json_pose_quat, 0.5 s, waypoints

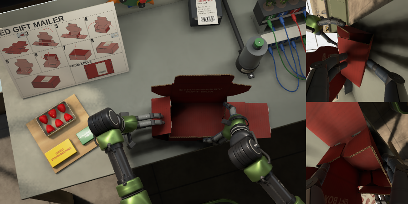R 482 -90 874, 41 24 -88, -74 66 -16, 126, tips 0 -75 143, 12 67 147, -12 70 146. L 546 116 874, -4 -89 -46, 12 45 -89, 45, tips 0 31 145, 12 -31 147, -12 -30 147. Base. Camera 231 211 2168, 29 -8 -95, -27 -96 0
{"right": {"position": [0.482, -0.090, 0.874], "rotation": [0.244, -0.413, 0.877, 0.021], "gripper": 0.126, "thumb": [0.000, -0.075, 0.143], "index": [0.012, 0.067, 0.147], "middle": [-0.012, 0.070, 0.146]}, "left": {"position": [0.546, 0.116, 0.874], "rotation": [0.012, 0.062, 0.851, -0.522], "gripper": 0.045, "thumb": [0.000, 0.031, 0.145], "index": [0.012, -0.031, 0.147], "middle": [-0.012, -0.030, 0.147]}, "base": [0.000, 0.000, 0.000]}

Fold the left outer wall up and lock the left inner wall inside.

{"right": {"position": [0.481, -0.091, 0.868], "rotation": [0.237, -0.411, 0.880, 0.033], "gripper": 0.111, "thumb": [0.000, -0.069, 0.146], "index": [0.012, 0.066, 0.147], "middle": [-0.012, 0.068, 0.147]}, "left": {"position": [0.534, 0.074, 0.882], "rotation": [0.084, 0.073, 0.929, -0.352]}}
